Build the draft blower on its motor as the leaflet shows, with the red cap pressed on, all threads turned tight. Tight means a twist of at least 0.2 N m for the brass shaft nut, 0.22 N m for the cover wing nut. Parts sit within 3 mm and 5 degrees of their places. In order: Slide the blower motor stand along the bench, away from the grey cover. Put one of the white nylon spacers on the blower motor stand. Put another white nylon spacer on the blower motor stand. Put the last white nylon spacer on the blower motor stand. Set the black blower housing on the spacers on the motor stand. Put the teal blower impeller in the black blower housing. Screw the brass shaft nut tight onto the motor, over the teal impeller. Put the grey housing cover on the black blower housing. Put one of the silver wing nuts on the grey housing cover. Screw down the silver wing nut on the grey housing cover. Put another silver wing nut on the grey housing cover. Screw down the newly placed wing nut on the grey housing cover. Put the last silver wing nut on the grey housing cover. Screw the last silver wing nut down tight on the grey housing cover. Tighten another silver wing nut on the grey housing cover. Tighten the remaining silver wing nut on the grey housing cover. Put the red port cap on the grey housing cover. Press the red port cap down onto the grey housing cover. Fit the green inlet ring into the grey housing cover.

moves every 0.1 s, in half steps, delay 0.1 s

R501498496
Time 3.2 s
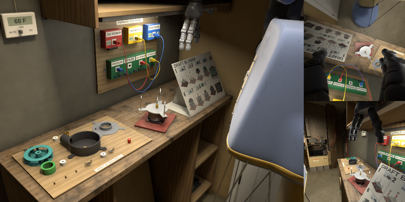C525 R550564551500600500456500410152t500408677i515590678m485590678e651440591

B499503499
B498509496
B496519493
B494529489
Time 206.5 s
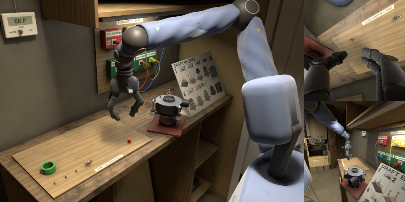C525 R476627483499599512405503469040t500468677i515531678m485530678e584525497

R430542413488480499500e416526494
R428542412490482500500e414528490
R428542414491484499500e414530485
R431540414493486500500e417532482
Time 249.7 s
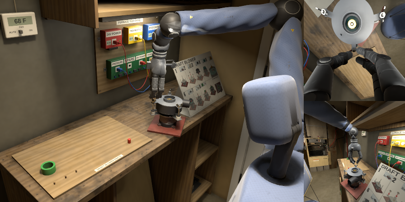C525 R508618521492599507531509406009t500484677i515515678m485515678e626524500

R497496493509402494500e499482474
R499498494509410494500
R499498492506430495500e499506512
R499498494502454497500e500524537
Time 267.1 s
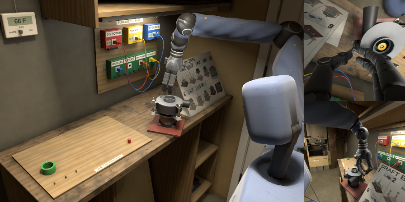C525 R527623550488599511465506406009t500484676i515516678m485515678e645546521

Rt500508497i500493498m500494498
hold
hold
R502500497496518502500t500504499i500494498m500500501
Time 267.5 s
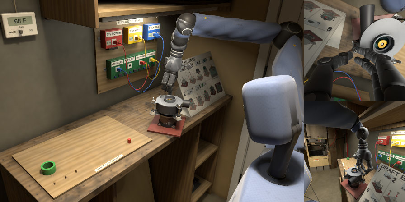C525 R527623551488599511459505409005t500486675i515516678m485510676e645547521

R502500497495530504500t500503499i500495498
R502502497498524503500m500502500
Rt500502500i500496499m500502501
Rt500501500
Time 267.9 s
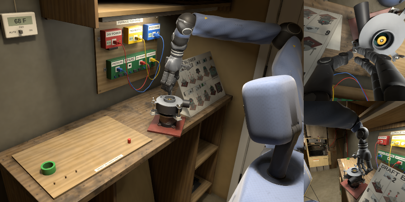C525 R528623551488599511447503415005t500486675i515516678m485511677e645547522

hold
R501502496497504500500m500501500
R501502496496518502500t500501500i500497499e502504504
R502502497495530504500m500501500
R503500495498522503500t500500501i500498499
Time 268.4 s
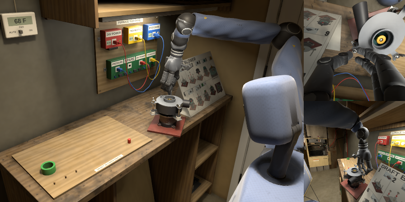C525 R527623551488599510443502418007t500485676i515516679m485513677e645547522

R501502496499510502500m500501500
R501502496
hold
R502502494498506503500
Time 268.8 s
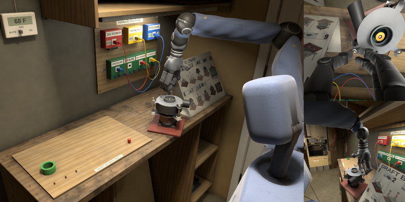C525 R528622551489599511436501423008t500485676i515516679m485513677e644547522

R503502495495520504500
R502502497495532504500
R501504496496526502500
R501504496
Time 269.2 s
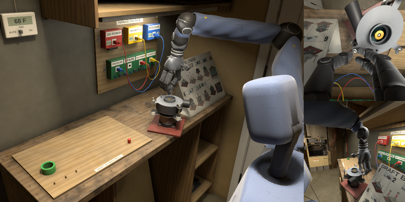C525 R528622551489599511430500428007t500485676i515516679m485514677e644547522

Rm500501500
R501504496497516505500
R502504494497514505500i500498499
R502504494499498502500t500498500i500499499m500501500
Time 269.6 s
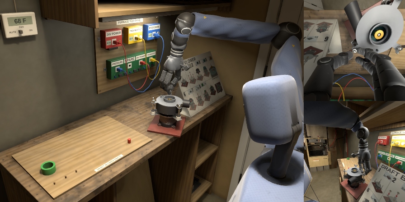C525 R528622551489599511430500428008t500485676i515516679m485514678e644547522

R500502493501478498500t500496501i500501499m500503501e508504503
R499502492504464498500t500495501i500502500m500504501
R500498493504458498500t500495501i500503499e508502499
R502488494503470500500t500495501i500503500
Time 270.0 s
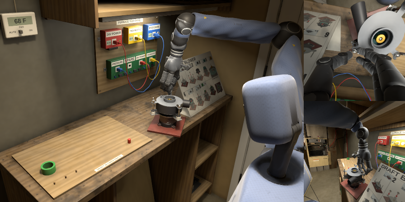C525 R527622550489599511446503416011t500483676i515517678m485516678e644547522

R502474494503486502500
R499466492m500501500
R493470485502502501500t500501500
R476476461500508503500t500501500
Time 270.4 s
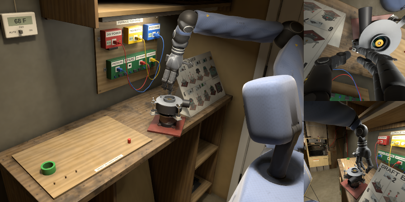C525 R528618550487598511459505409018t500478677i515519678m485518678e646545520

R460478432499514502500e477480488
R448482408498520503500e464474484
R439486393497526505500e458476487
R439496390497532505500e451480492
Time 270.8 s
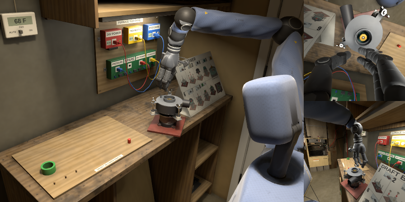C525 R520614537486598512450504414017t500479677i515519678m485519678e640540517

R438504394495534507500e447484494
R442512399495532507500e450490498
R446520410495530507500e449496503
R450530422495530507500e450502508
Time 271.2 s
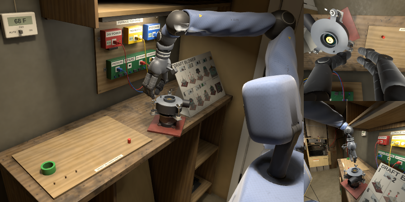C525 R507615515486598514430500428017t500479677i515519678m485519678e628535514

R451542431494528505500e447508512
R449558434494528505500e442514515
R445572436495528507500e433518518
R443580439495526507500e424522520
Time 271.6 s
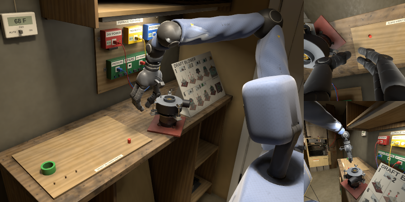C525 R496625499485598514416495445017t500479677i515519678m485519678e615535514

R444584445495524507500e422524520
R454568457497518505500
R469546471498510503500
R486522485498504503500
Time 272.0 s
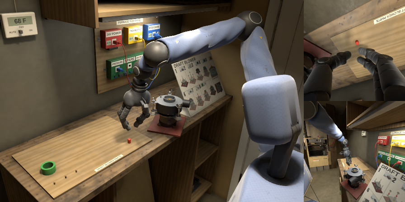C525 R484642488485598515408492461017t500479677i515519678m485519678e598538516

hold
hold
hold
R500514497
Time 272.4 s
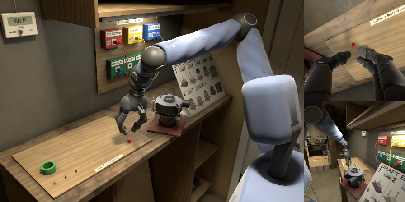C525 R482645487484598514408490463017t500479677i515519678m485519678e595539517

R498528496
R500536497
R501536496e489514512
R501532496e491512509
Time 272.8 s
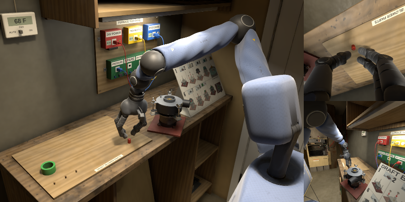C525 R482650487484598514408490463017t500479677i515519678m485519678e593542519

R500524497
R500512497
hold
hold
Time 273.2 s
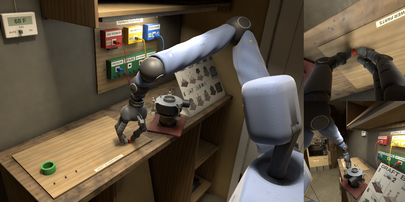C525 R482656487484598514408490463017t500479677i515519678m485519678e591544520

Rt500504500i500496500m500495500
R501498498t500505500i500495500m500494500
Rt500505500i500495500m500494500
Rt500505500i500495500m500494500
Rt500505500i500495500m500494500
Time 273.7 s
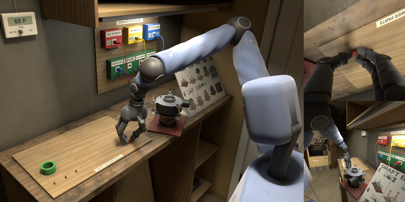C525 R482656487484598514408490463008t500484677i515515678m485514679e592544520

Rt500500499i500500499m500494500
Rt500503498i500497498m500498498
R500498497t500506497i500495497m500498497
R500496497m500499498
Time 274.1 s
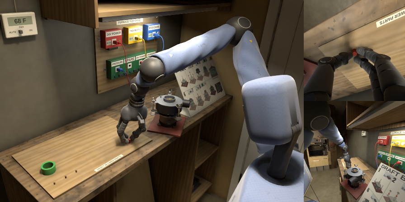C525 R482656487484598514408490463004t500485676i515515678m485508678e592544520

R500482497
R503466500i500494498
R511450508t500504499
R519438521e545484493
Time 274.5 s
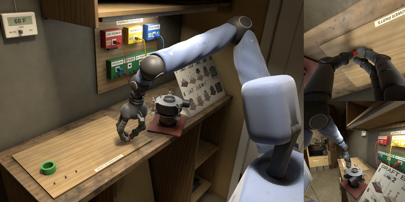C525 R482653487483598514408490463001t500487676i515515678m485507676e593543520

R530420537e563480491
R539404548e573480491
R543400557e575484492
R542406565e571488490
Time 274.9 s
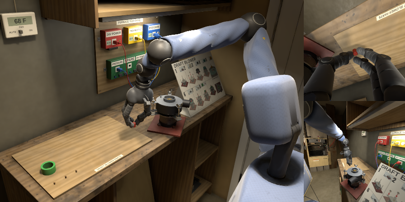C525 R488636494483598514408489463001t500487676i515515678m485507676e606538518

R543418570e565494492
R544430573e558496495
R545446574e552502500
R544464573e549496491
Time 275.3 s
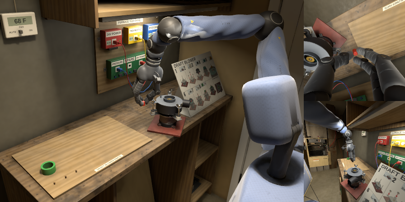C525 R498619510483598513408489463001t500487676i515515678m485507676e621536516

R541478574e549490483
R540490571e543498494
R544506573e541518512
R545516574e541530522
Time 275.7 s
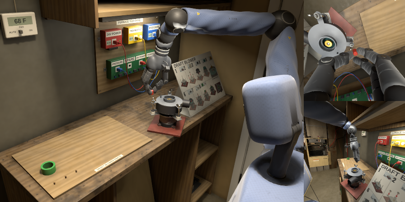C525 R507613526483598513408489463001t500487676i515515678m485507676e631536514

R539518560e534528522
R528514540e526520516
R514508518
hold
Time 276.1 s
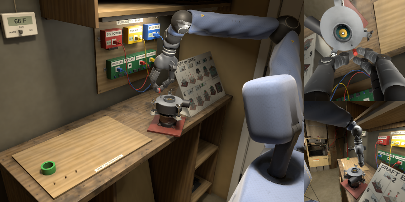C525 R515618540483598513408489463001t500487676i515515678m485507676e639541518

R500496497
hold
R501498496
R504502491
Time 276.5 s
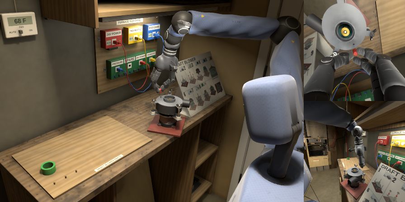C525 R516618540484598514408490463001t500487676i515515678m485507676e639541518

R507504483
R506506485
R505508489
R502510494
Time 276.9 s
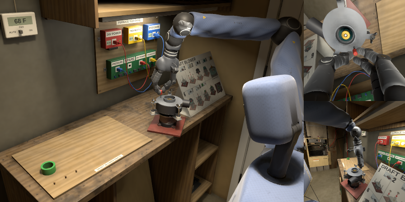C525 R517619538484598514408490463001t500487676i515515678m485507676e640542518

R502508497
R501508498
R501510498
R500506497
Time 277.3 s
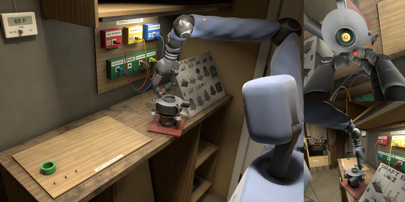C525 R517622538484598514408490463001t500487676i515515678m485507676e641543520

hold
hold
hold
Rt500503499i500495499
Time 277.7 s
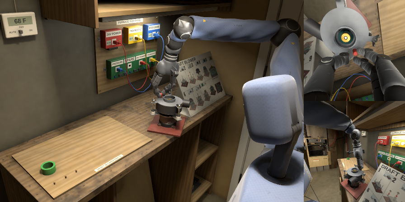C525 R517623538484598514408490463001t500487676i515515678m485507676e641544520

Rt500501500i500498500
Rt500499500i500501500m500501500
Rt500498500i500502500m500503500
Rt500497499i500503499m500504500
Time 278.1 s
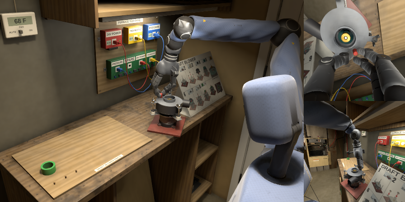C525 R517623538484598514408490463003t500486677i515516679m485507676e641544520

Rt500496499i500504499m500505500
Rt500496500m500506501
Ri500500501m500506501
Ri500499500m500505501
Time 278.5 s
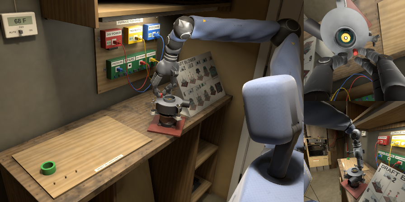C525 R517623538484598514408490463011t500482676i515520678m485512676e641544520

Rt500499500i500498500m500504501
R500494497m500503501
R501478496t500499500
R504464498
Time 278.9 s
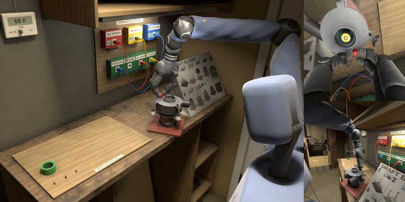C525 R517623538484598514408490463015t500481676i515519678m485517678e641543520

R511470508e511494491
R518486516
R517500514
R507508507
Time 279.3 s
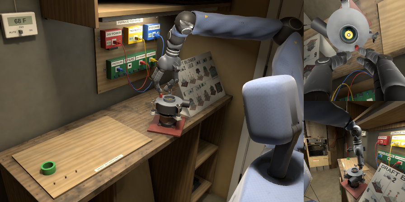C525 R519618540484598514408490463015t500480676i515519678m485518678e643542518

R500512500
R498512496
R500516497
R500520497i500502502
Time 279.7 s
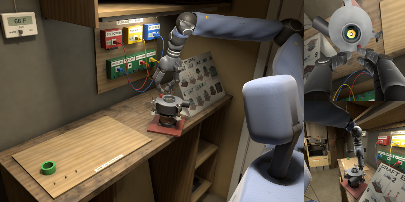C525 R520619541483598514408489463015t500480676i515517676m485518678e643543519

R500524497i500503503
R500528497i500504504
R501528498i500505505
Ri500507507
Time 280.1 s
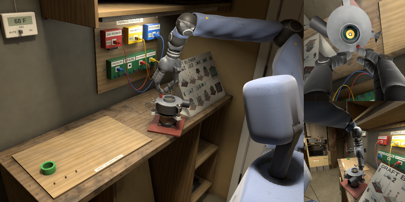C525 R519620541482598513408488463014t500480676i515515674m485518678e643545520

Ri500508507
Ri500509508
R504526498505500496500i500510508
R506516499i500511509
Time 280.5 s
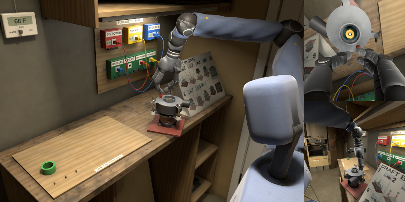C525 R519620541482598512408488463014t500480676i515515674m485518678e644545520

R506504499i500512509
R504496498i500512508e499490492
R500490497e498488489
R489490487i500510504e489488492
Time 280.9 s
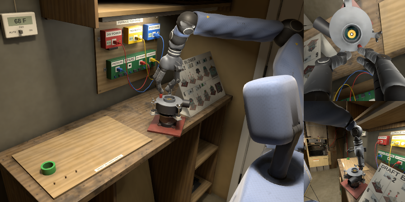C525 R521618541483598513408489463016t500480676i515520681m485518678e644544519

R479496478e482490497
R481504479i500496497
R489514485i500492495
R496520492
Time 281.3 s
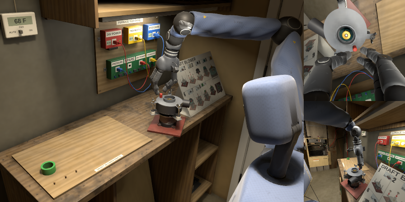C525 R517619538484598514408490463018t500480676i515524682m485518678e641541518

R501522496i500496497
hold
R500502497
hold
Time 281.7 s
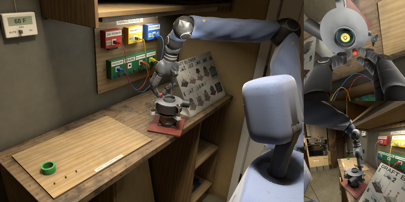C525 R517623538484598515408490463015t500480676i515518678m485518678e640543520

hold
Rt500503500i500496500m500496500
Rt500504500i500495500m500495500
Rt500504500
Rt500504500i500495500m500495500
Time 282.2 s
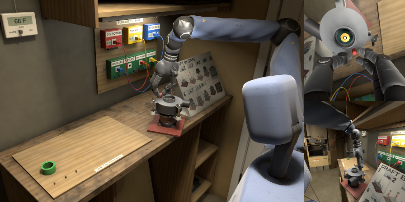C525 R517623538484598514408490463009t500483676i515515678m485515678e640543520

Rt500499500i500499500m500495500
Rt500499500m500495500
Ri500500499m500495500
Rt500504499i500496499m500499499
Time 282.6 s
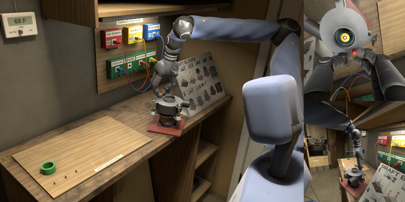C525 R517623538484598514408490463006t500483677i515514679m485509678e640543520

hold
Rt500504499i500496499
Ri500496499
hold
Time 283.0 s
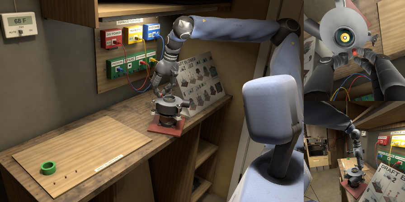C525 R517623538484598514408490463004t500485676i515514679m485509677e640543520

Ri500495498
hold
Rt500503499
R500494497
R500492497m500499500
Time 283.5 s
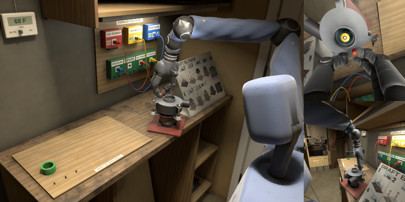C525 R517623538484598514408490463004t500485676i515514678m485509677e640543520

hold
hold
hold
R502500497
